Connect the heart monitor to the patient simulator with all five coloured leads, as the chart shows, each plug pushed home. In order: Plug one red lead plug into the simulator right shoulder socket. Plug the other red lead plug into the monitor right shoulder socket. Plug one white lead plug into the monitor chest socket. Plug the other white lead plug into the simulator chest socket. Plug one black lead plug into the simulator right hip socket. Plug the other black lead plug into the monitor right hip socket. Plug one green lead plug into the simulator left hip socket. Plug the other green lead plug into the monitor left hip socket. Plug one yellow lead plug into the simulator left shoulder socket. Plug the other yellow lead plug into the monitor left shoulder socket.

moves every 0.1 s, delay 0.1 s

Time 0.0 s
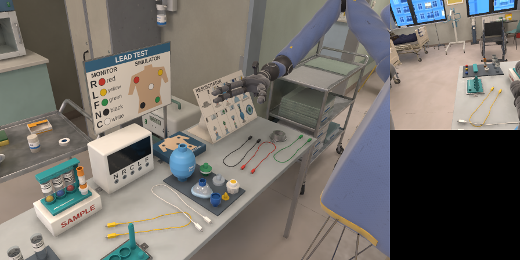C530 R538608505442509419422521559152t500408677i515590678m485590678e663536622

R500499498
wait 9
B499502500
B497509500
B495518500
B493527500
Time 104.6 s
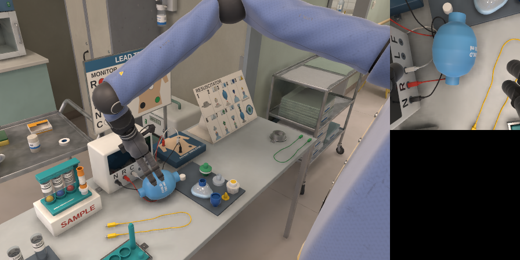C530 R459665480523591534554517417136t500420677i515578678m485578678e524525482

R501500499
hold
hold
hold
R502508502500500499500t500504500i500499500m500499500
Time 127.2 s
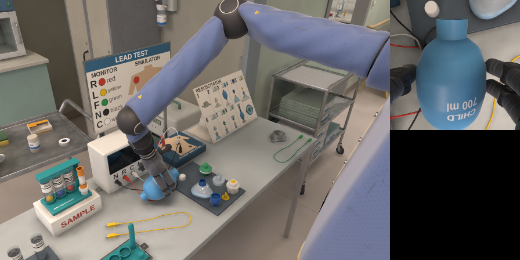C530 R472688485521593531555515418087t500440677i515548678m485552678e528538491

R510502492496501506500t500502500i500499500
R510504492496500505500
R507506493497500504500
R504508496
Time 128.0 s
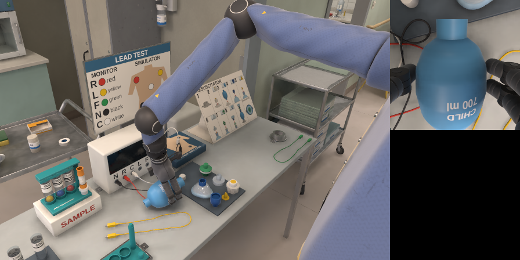C530 R477694481512596524553514416088t500440676i515548678m485552678e537540502

R501499499t500498500i500502500m500502500
Rt500497500i500504500m500504500
Rt500496500i500505500m500505500
Rt500489500i500517500m500513500
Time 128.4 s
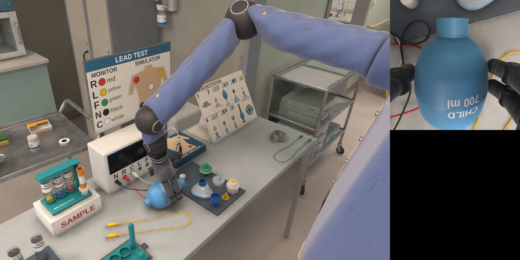C530 R477694481512596524553514416096t500436677i515552678m485556678e537541503

Rt500487500i500523500m500516500
hold
Rt500497500i500508499
Rt500501500i500501500
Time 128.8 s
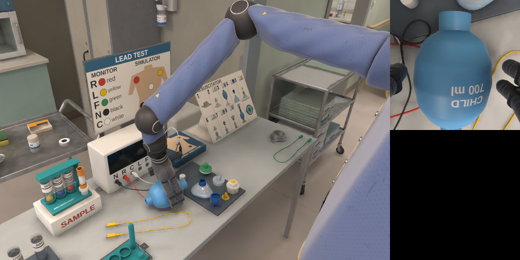C530 R477694481512596524553514416125t500424677i515573678m485571679e537541503

Ri500499500
Ri500499500
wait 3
R498501499502500496500
R496504498503500492500
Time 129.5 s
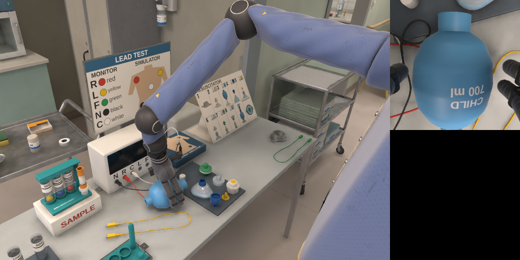C530 R477694481512596524553514416124t500426677i515573678m485572678e537541503

R495505497503500490500
R495505498504500489500m500501500
R495504499504501489500t500504500i500497500m500498500
R496504498504501489500t500503500
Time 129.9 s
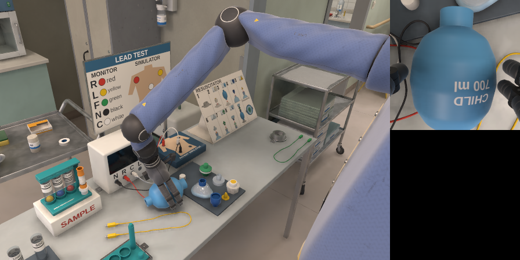C530 R475696481525593528554510417124t500426677i515572678m485572678e528545492

R496505498504500490500i500498500m500499500
R496504498503500491500t500505501i500496501m500497501
R498502498t500499500i500499500m500500499
R499500498502500498500t500502500i500497500m500498500
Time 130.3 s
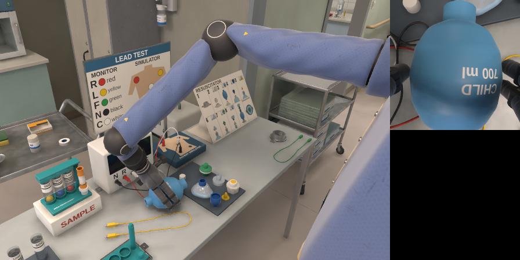C530 R474699481539587531555505416118t500430677i515570678m485570679e519553480

Rt500499499i500500499
Rt500502500i500499500
Rt500502500i500497500m500498500
Rt500504500i500495500m500496500
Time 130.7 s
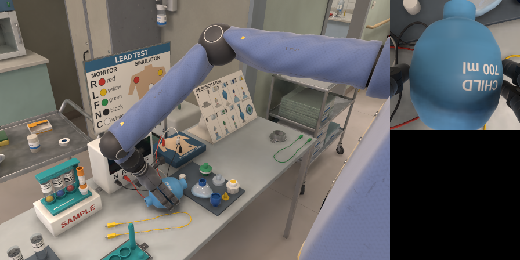C530 R473699481541586532555505416115t500431677i515567678m485568678e518554477

Rt500504500i500495500
Rt500503500i500495500m500496500
Rt500502500i500500501m500496500
Rt500498500m500496500
Rm500496500
Ri500501500m500496500
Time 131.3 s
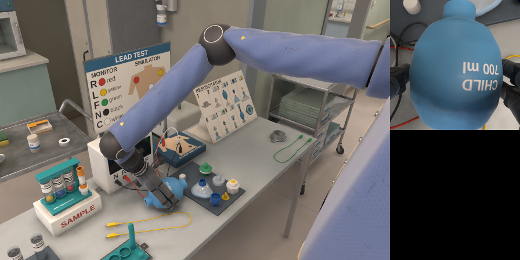C530 R473699481541586532555505416107t500434677i515565679m485562678e517554477

Rt500502500m500500499
Rt500506500i500498500m500498500
Rt500507500i500497500m500498500
Ri500496500m500496501
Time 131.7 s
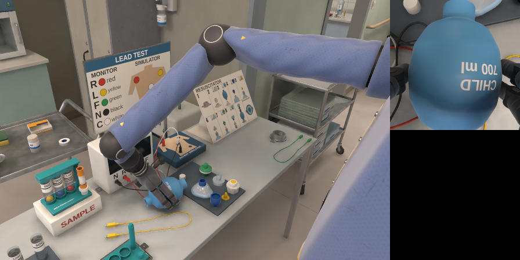C530 R473699481541586532555505416105t500435677i515564679m485561678e517554477

Rm500494501
Rt500505500m500494500
Ri500497500
Ri500497500
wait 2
R500494499500500501500t500506500i500496500m500495500
R500490499
R501485499500500502500
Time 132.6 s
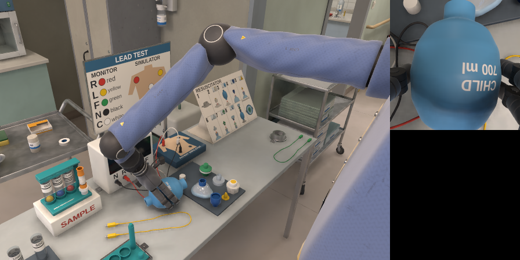C530 R473698481540586532555506416101t500437676i515562678m485559678e518553478

R501483498500501503500
R498482498499501505500
R496483496499501506500
R496485496499502506500t500505501i500496500m500494500
